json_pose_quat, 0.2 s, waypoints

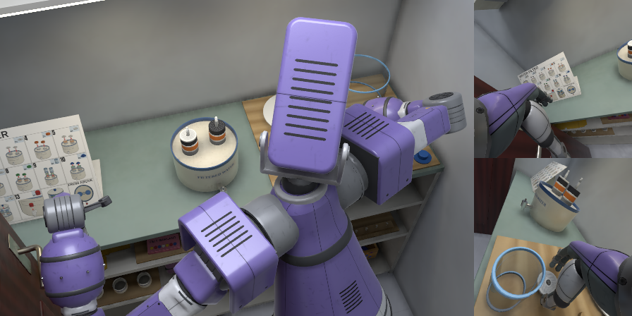R 353 -339 41, 1 1 -100, 84 54 2, 56, tips 15 12 124, 24 82 125, 6 83 126, -10 40 66. L 392 376 312, 0 0 -100, -100 0 0, 96, tips 15 12 123, 21 -106 124, 4 -106 125, -13 -107 122. Base. Camera -337 417 1307, 51 -36 -78, -61 -80 -3
{"right": {"position": [0.353, -0.339, 0.041], "rotation": [0.003, 0.479, 0.878, 0.007], "gripper": 0.056, "thumb": [0.015, 0.012, 0.124], "index": [0.024, 0.082, 0.125], "middle": [0.006, 0.083, 0.126], "ring": [-0.010, 0.040, 0.066]}, "left": {"position": [0.392, 0.376, 0.312], "rotation": [0.000, 0.707, -0.707, 0.000], "gripper": 0.096, "thumb": [0.015, 0.012, 0.123], "index": [0.021, -0.106, 0.124], "middle": [0.004, -0.106, 0.125], "ring": [-0.013, -0.107, 0.122]}, "base": [0.000, 0.000, 0.000]}

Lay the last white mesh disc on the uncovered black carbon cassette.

{"right": {"position": [0.353, -0.339, 0.029], "rotation": [0.004, 0.479, 0.878, 0.007], "gripper": 0.052, "thumb": [0.015, 0.015, 0.124], "index": [0.024, 0.079, 0.125], "middle": [0.006, 0.080, 0.126], "ring": [-0.010, 0.040, 0.065]}}
